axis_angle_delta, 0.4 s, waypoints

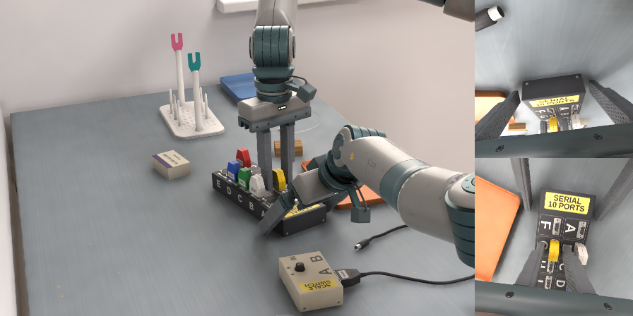R 574 -161 859, 0 0 -100, 94 33 0, 34. L 559 -86 819, 22 -64 -74, 94 34 -1, 128. Camera 901 1136 1505, -18 -90 -41, -98 21 -5

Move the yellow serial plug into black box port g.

right position: -0.1 0.0 0.6; rotation: -0.43 -0.35 0.83 0.1
left position: 0.0 0.0 0.7; rotation: -0.83 0.55 -0.11 0.3
